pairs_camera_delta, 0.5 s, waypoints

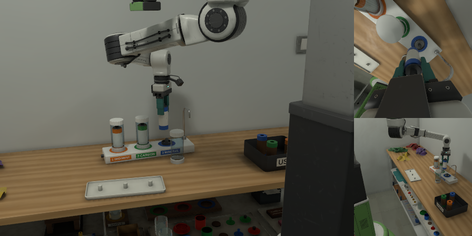R -60 -32 1556, 2 96 28, 36 -27 89, 41. Base. Camera 613, -2 -96 -28

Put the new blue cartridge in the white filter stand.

position x=+12 y=+27 z=+39 rotation rx=+0.4 ry=-0.1 rz=+0.2 grip=-10 | base forward=+0 left=+0 turn_left=+0.0
